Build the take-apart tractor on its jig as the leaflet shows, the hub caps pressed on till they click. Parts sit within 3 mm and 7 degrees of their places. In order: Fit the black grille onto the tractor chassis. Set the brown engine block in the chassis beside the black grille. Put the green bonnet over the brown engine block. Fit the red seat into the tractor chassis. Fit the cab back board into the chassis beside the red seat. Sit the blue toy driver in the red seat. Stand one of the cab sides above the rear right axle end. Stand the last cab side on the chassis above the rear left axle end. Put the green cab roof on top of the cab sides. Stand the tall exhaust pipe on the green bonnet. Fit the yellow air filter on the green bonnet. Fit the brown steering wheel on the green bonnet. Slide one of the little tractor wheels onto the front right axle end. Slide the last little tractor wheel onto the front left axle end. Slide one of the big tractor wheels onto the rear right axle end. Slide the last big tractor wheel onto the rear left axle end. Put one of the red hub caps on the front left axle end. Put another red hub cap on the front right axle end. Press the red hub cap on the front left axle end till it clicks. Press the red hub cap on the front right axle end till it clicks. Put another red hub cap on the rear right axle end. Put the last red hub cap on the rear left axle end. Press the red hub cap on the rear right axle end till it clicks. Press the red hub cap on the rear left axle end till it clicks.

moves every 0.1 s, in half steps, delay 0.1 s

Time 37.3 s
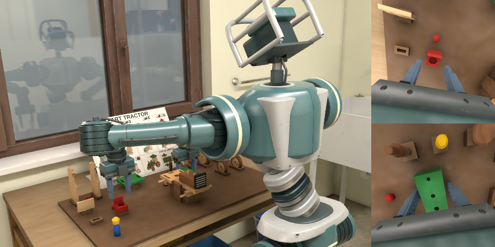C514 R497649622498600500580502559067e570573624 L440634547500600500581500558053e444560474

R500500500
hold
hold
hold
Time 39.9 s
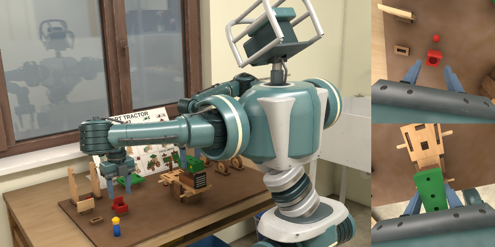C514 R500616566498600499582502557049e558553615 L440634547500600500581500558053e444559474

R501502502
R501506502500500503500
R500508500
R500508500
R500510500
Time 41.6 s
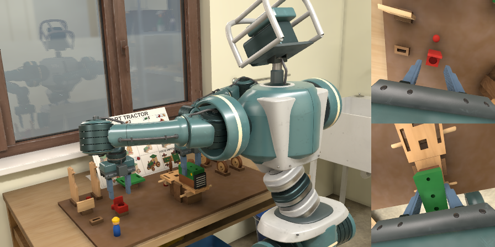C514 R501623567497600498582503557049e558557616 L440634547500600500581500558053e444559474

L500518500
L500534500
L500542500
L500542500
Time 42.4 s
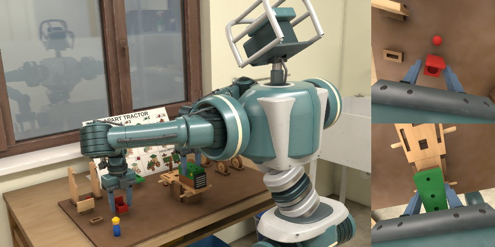C514 R501623567498600498582503557049e558557616 L440646547500600500581500558053e443562477

L500502500
hold
R500502500500500500513 L500500500500500500471
hold
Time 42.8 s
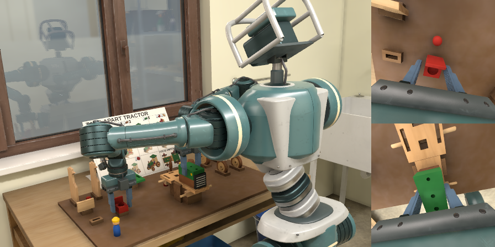C514 R501623567498600498582503557049e558557616 L440647547500600500581500558052e443562477

hold
hold
hold
hold
R500496500 L500498500
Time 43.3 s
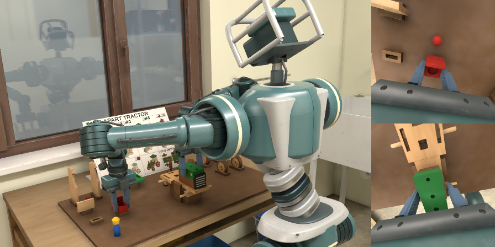C514 R501623567498600498582503557062e558557616 L440647547500600500581500558035e443562477

R500480500 L500484500
R500460500 L502468503
R502442503 L519456516
R510436510e515462506 L541450532
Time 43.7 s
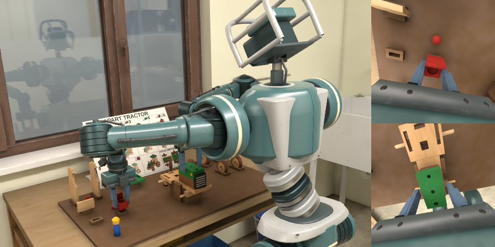C514 R501617567497600498582503557062e558555616 L440642547500600500581500558035e443562476

R535458537e541470529 L560454547
R561486562e567490550 L572462556
R576506576e586500558 L577468563
R577512577 L579474563
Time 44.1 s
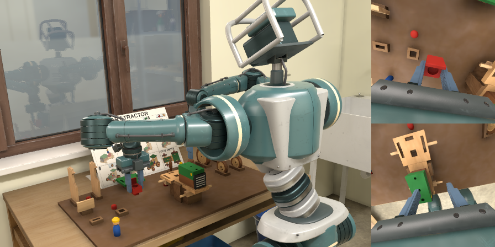C514 R510610576497600499582503557062e567549622 L454633558500600500581500558035e442559484

R577510577 L579478563499500498500e504480589
R576510576 L579482563
R576512576 L581486565
R574512577 L579490563
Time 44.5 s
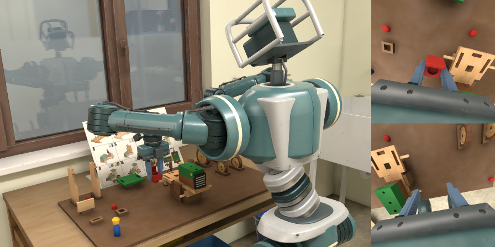C514 R526612594497600499582503557062e589551633 L471628572500600499581501558035e442555503

R574510577 L573494558
R574510572e599504506 L563498548
R567510567 L545498534
R557508560 L527498523
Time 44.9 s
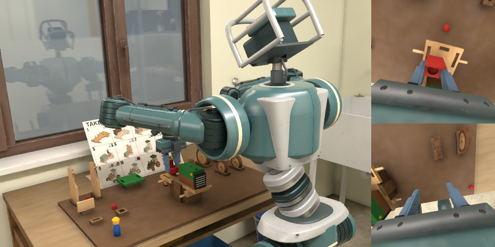C514 R543615611497600499582503557062e612553637 L486627584500600499581500558035e447554521

R542506543 L513500510
R527504527
R512502513
hold
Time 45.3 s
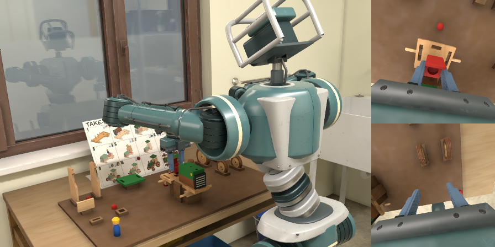C514 R551616619497600500582503557062e625555636 L488627586500600500581500558035e448555525

hold
hold
L500502500
L500506500
L500510500501500502500
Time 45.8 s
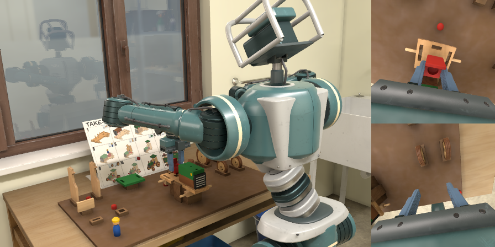C514 R551616619497600500582502557062e625555636 L488627586500600500581500558035e448555525

L500512500
L500510500
L500510500
L500510500e501496502
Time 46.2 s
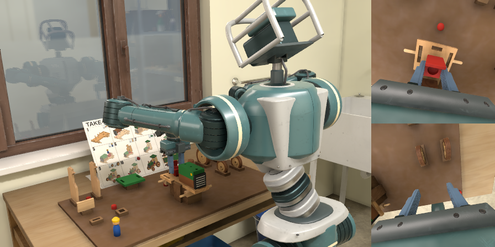C514 R551616619497600500582502557062e625555636 L488630586500600500581500558035e448556525

L498510501
L498508501
L500508500
hold
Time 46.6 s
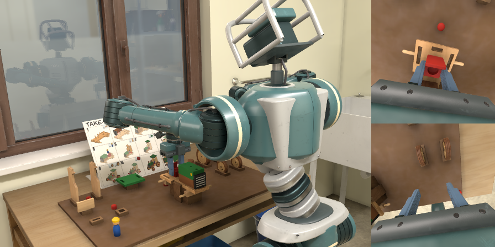C514 R551616619497600500582502557062e625555636 L488632586500600500581500558035e449556526

L500502500
hold
hold
L500502500500500500513
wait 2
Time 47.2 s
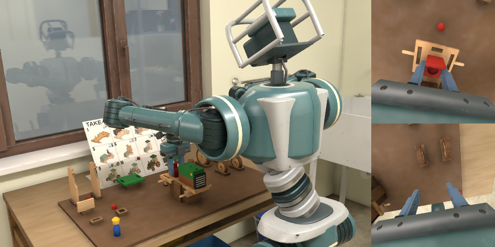C514 R551616619497600500582502557062e625555636 L488632586500600500581500558039e448556526

hold
L500490500
L500472500
L500452500
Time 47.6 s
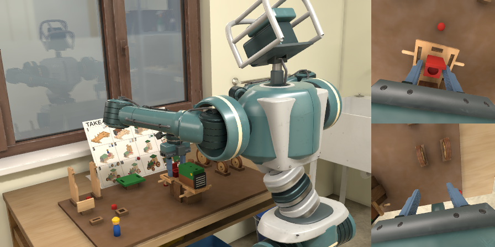C514 R551616619497600500582502557062e625555636 L488631586500600500581500558048e448556526

L500438500
L480446493500500500531
L446472478
L419498465e477500435
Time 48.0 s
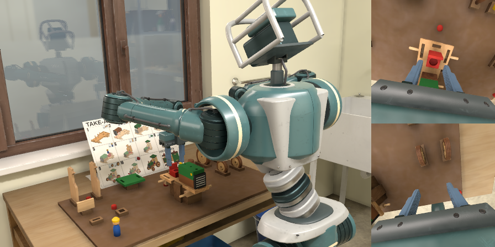C514 R551616620497600500582502557062e625555636 L486620586499600500581500558049e448551522

L410514462e478504429
L407522462
L406524460
L406522460
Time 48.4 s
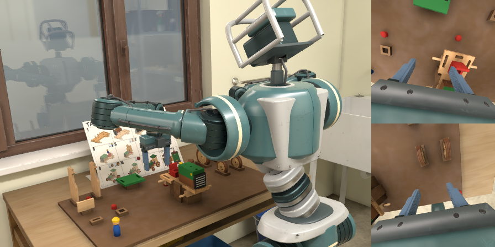C514 R551616619497600500582502557062e625555636 L468622577500600500581500558079e443552508

L406522460
L407522462
L406522460e498508457
L406522460e499506466
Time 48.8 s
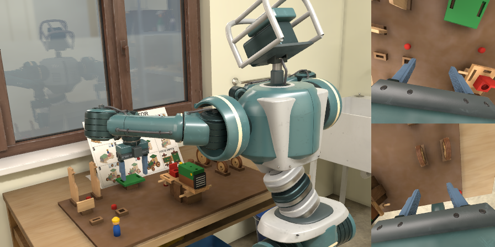C514 R551616619497600500582502557062e625555636 L447627568500600500581500558079e441557495

L407520462e500508470
L406522460
R500498500 L406522460500502500500
L414520464
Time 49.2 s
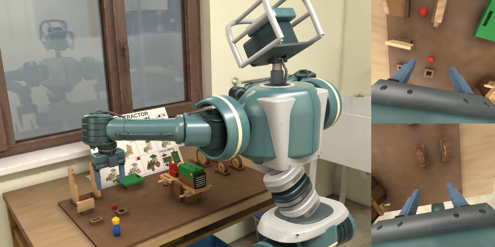C514 R551616619497600500582502557062e625555636 L427631560500600500581500558079e442559488

L423518467
L438514474
L460510483
L478504491
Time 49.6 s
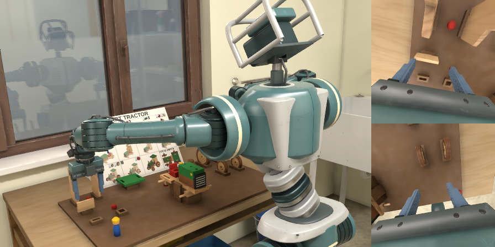C514 R551616619497600500582502557062e625555636 L410635552501600501582499558079e442561486

L490502497
hold
hold
hold
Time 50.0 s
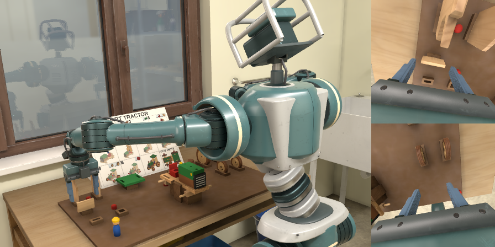C514 R551616619497600500582502557062e625555636 L407636551500600501582499557079e441562487

L500512500
L500524500
L500532500e497504510
L500534500
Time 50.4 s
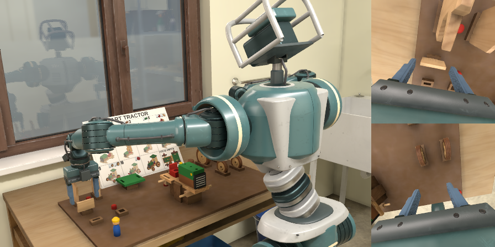C514 R551616619497600500582502557062e625555636 L407640551500600501582499558079e441563487

L500528500
L502522499
L500512500
L500506500
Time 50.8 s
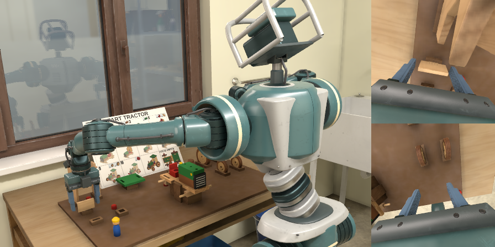C514 R551616619497600500582502557062e625555636 L407645551500600500582499558079e441564489

hold
hold
L501500502500498500471
hold
L500500500
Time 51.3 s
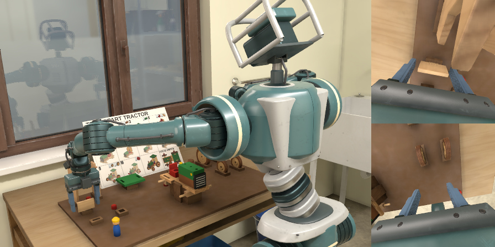C514 R551616619497600500582502557062e625555636 L407646551500600501581499558075e441565489

hold
hold
hold
L500490500
L500474500
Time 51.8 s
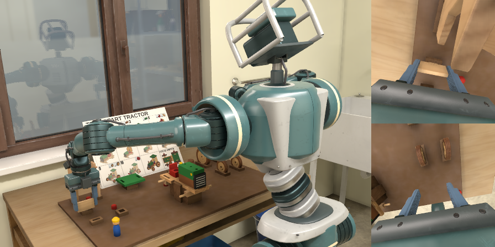C514 R551616619497600500582502557062e625555636 L407646551500600500581499558061e441565489

L509458508
L525450524
L545454547
L563468565e499484538
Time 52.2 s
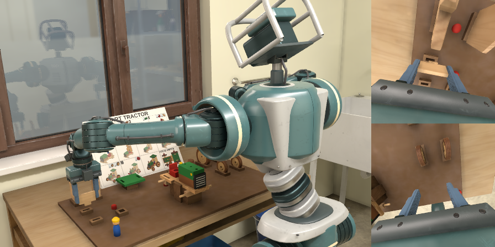C514 R551616619497600500582502557062e625555636 L410638553500600501581499558061e441562488

L575480574e501480552
L577482577e503484558
L580482578
L580482575
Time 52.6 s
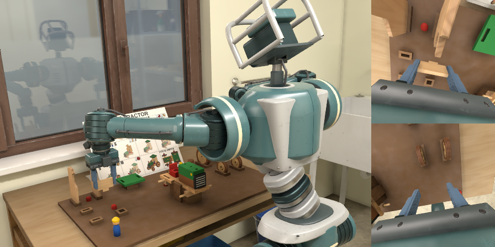C514 R551616619497600500582502557062e625555636 L425632569500600500581500558061e441558498

L581488569
L587486567
L593488558e516486558
L596488548
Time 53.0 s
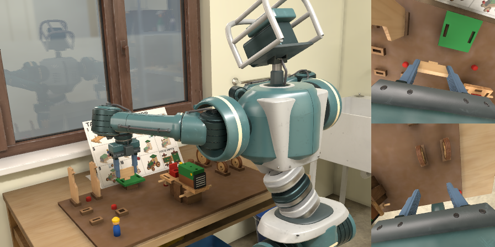C514 R551616619497600500582502557062e625555636 L443628585500600500581500558061e443557511

L600490538
L607494527
L602496514
L595498504e515488531
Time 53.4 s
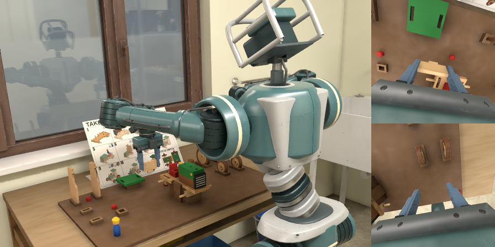C514 R551616619497600500582502557062e625555636 L465626594500600500581500558061e447555522

L576498498
L550498497
L529500499
hold
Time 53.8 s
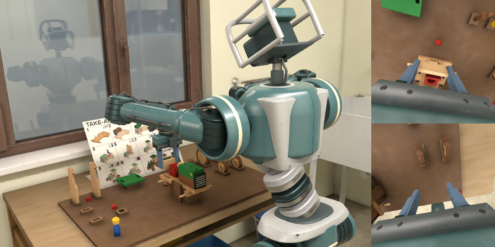C514 R551616619497600500582502557062e625555636 L481626594500600500581500558061e450553528

hold
hold
L500502500
L500506500497500500500
L500510500
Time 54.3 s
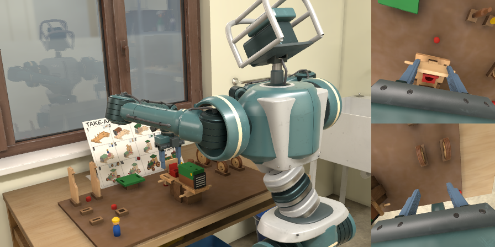C514 R551616619497600500582502557062e625555636 L483626594500600500581500558061e450553528

L497510500
L499510498
L500510500
L500510500
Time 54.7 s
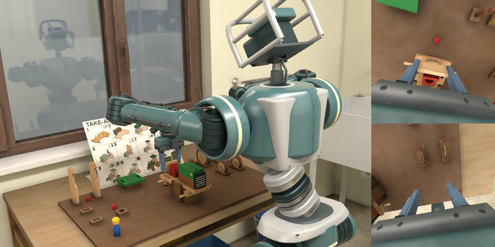C514 R551616619497600500582502557062e625555636 L482628594500600499581500558061e450555529

L500510500
L500508500
L500506500
L500506500
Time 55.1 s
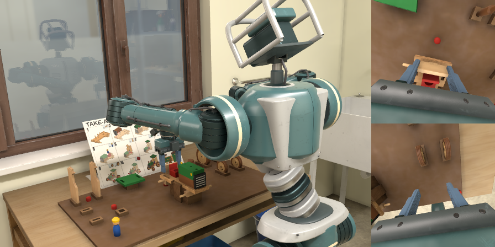C514 R551616619497600500582502557062e625555636 L482630594500600499581500558061e450556529

hold
hold
L500500500
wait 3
L500500500500500500513
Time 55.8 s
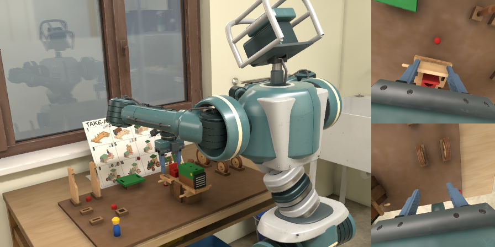C514 R551616619497600500582502557062e625555636 L482631594500600499581500558061e450556529

hold
hold
hold
L500492500
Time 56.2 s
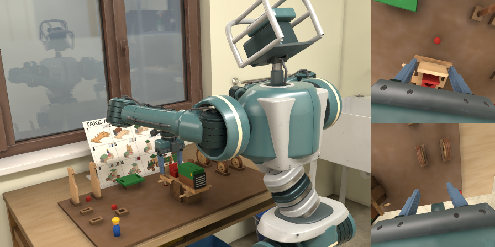C514 R551616619497600500582502557062e625555636 L482631594500600499581500558074e450556529

L500474500
L500454500
L499436498
L490434483
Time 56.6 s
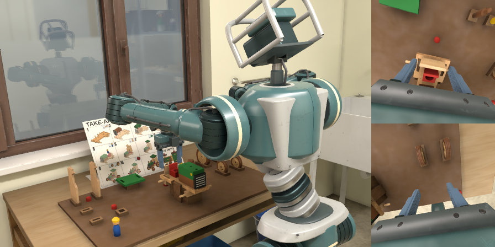C514 R551616619497600500582502557062e625555636 L482624594500600499581500558074e450554528

L472452446
L458470417500500500467e468482409
L451480404e470486395
L450486403
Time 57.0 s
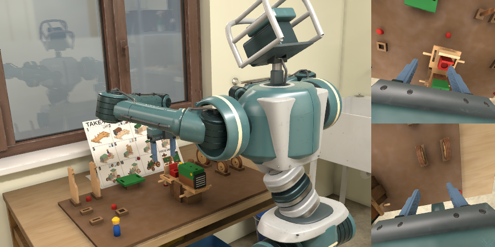C514 R551616619497600500582502557062e625555636 L476614581500600500581500558065e446549516

L449490401
L449494401
L449498401
L450502403
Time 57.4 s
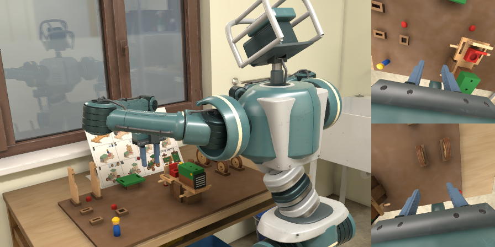C514 R551616619497600500582502557062e625555636 L465612559500600500581500558041e442550491

L450512403
L450522403
L451534404
L454542412
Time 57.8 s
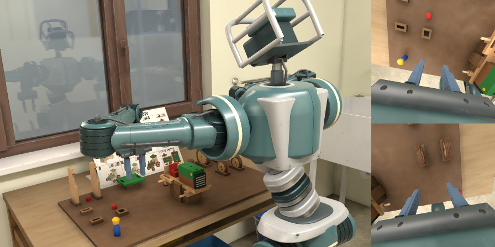C514 R551616619497600500582502557062e625555636 L455615538500600500581500558041e446558466

L456552413
L459556418
L464554427e546526438
L470546443501500502500
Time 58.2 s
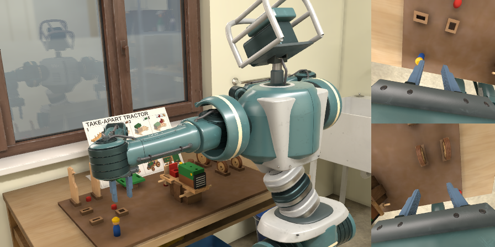C514 R551616619497600500582502557062e625555636 L446626519501600499581500558041e456565447

L479532461
L488520477
L494508489
hold
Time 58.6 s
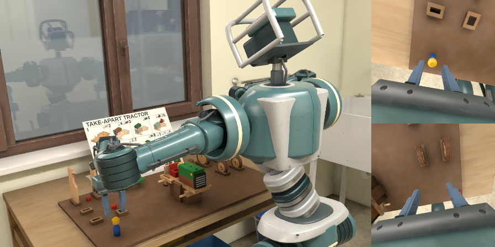C514 R551616619497600500582502557062e625555636 L442633512500600500582500558041e463568440

L500500500
hold
L500504500
L500516500
L501528502
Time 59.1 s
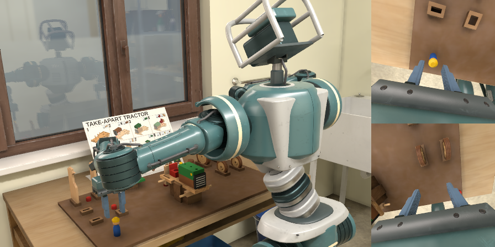C514 R551616619497600500582502557062e625555636 L442634512500600500581500558041e463568440

L500534500
L500532500
L500526500
L500518500
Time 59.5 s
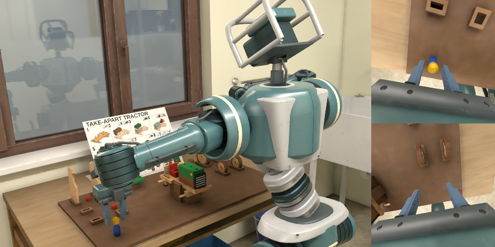C514 R551616619497600500582502557062e625555636 L442641512500600500581500558041e462567441

L500510500
L500504500
L500502500
hold
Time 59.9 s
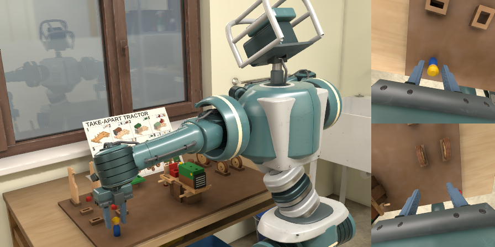C514 R551616619497600500582502557062e625555636 L442643512500600500581500558041e461567442

hold
L500500500500500500471
hold
hold
hold
